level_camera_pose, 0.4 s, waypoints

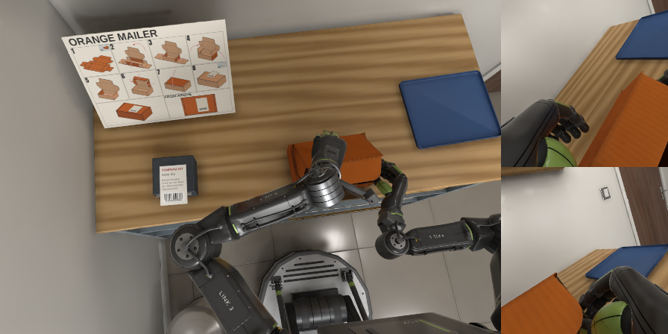R 357 916 233, -42 44 79, 80 -22 55, 0, tips 15 41 125, 21 58 126, 4 53 125, -12 47 121, -27 51 109. L 207 840 231, 3 100 8, -35 9 -93, 56, tips 15 -11 124, 21 -82 125, 4 -82 126, -13 -82 122, -27 -85 109. Base. Camera 1026, 1 97 24, 100 -1 0
R589729308458544579580478555000t500500500i500500500m500500500r500500500l500500500 L552710308503600508465509407056t500500500i500500500m500500500r500500500l500500500 B500500500

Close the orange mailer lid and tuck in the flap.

R589729308457545579580479556000t500512496i500487496m500498499 L553711308503600509466509406057i500499500l500501500
